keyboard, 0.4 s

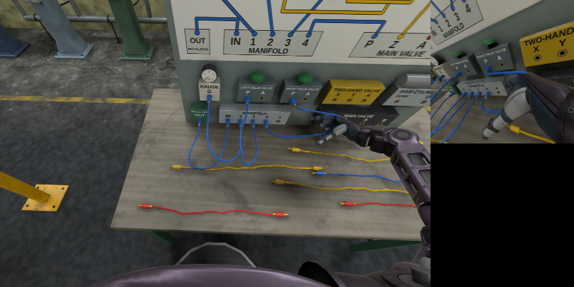R 329 488 381, -86 50 5, 6 0 100, 61, tips 13 -11 103, 13 89 104, 5 37 62, -8 34 55, -18 32 50. Base. Head 2 56. Camera 1446, 0 83 56, 100 0 0

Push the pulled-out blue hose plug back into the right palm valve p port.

> d9 r6 s6 middle 1 0 0
